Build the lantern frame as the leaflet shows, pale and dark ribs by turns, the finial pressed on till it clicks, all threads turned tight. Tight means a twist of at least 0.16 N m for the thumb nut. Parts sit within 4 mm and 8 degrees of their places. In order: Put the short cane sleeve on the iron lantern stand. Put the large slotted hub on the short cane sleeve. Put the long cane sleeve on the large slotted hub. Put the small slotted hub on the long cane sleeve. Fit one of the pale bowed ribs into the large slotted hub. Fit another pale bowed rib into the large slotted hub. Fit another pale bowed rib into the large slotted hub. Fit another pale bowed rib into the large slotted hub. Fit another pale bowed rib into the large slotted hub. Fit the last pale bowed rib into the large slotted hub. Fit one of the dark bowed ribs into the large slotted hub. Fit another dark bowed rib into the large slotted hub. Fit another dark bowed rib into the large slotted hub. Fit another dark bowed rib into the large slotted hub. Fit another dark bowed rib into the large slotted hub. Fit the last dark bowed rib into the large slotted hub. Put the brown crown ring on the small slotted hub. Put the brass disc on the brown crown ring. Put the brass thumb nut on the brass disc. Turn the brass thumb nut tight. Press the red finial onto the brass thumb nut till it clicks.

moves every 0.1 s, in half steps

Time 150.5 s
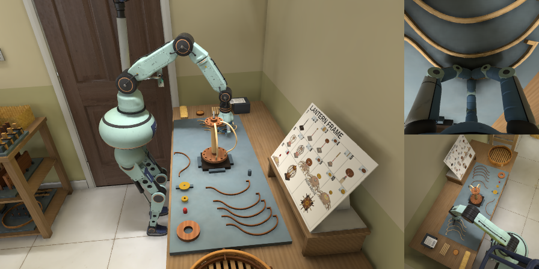C532 R533711592500600500596500473005t500492632i507504633m487507632e480579597

Rt500501499i497499498m504498498
Rt500503496i494497494m508496495
Rt500505495i491495492m510495493
hold
Rt500506496
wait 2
R500492500
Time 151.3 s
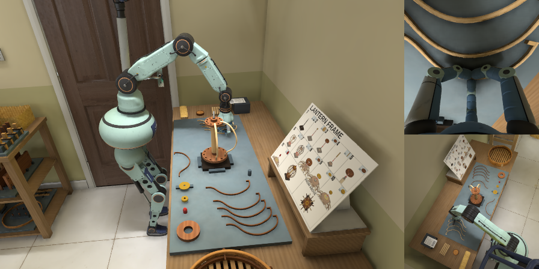C532 R533711592500600500596500473003t500492632i507504632m488506632e480579597

R500480500
R500466500
R500458500
R500460500
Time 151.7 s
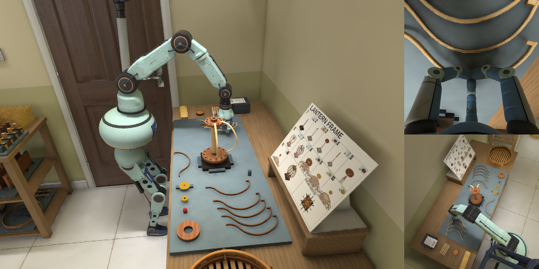C532 R533705592500600500596500473003t500492632i507504632m488506632e477574597

R500468500
R500480500
R500492500
hold
